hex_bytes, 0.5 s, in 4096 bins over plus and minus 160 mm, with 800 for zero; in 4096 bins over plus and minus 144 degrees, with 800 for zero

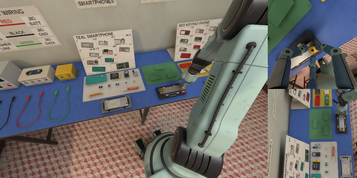R 353 609 416, 0 100 1, 53 0 -85, 28, tips 0 -22 146, 21 6 146, -19 13 146. Camera 1490, 0 85 53, 100 0 0

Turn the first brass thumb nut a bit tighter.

5416F371282187756EB608007DA80180E83F80D7F57FA7FF
